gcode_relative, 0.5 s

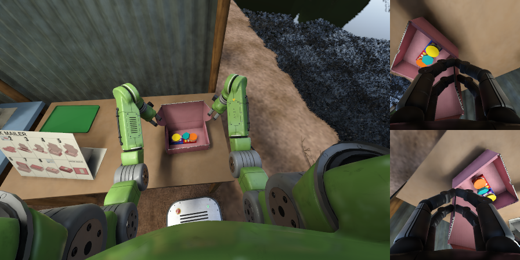R 563 -178 192, 19 21 -96, -74 67 1, 0, tips 18 -3 146, 18 6 146, -18 4 145, -18 -9 146. L 567 142 190, 19 -21 -96, 74 67 0, 0, tips 18 4 146, 18 -6 146, -18 -3 145, -18 10 146. Base. Camera 101 -9 813, 52 -7 -85, -14 -99 0

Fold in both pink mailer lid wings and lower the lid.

T1 G91 G1 X-7.7 Y17.6 Z0.1 A0.2 B0.0 C-10.8 S0.0
T2 G91 G1 X-7.2 Y-16.8 Z-0.3 A0.4 B-0.5 C10.6 S0.0
